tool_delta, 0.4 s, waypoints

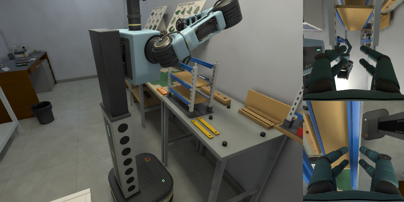R 178 270 984, 0 100 0, -93 0 -36, 25, tips 18 -20 130, 19 22 131, -19 21 131, -19 -21 131. L 166 223 1199, 33 35 -88, 94 0 35, 30, tips 18 23 131, 19 -24 131, -19 -23 131, -19 23 131. Base. Camera 1350, -2 47 88, 100 3 0

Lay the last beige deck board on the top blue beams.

R507486435503500500502t500498501i500500500m500500500r500499500 L500500500500500500501i500500500m500500500r500501500 B500500500
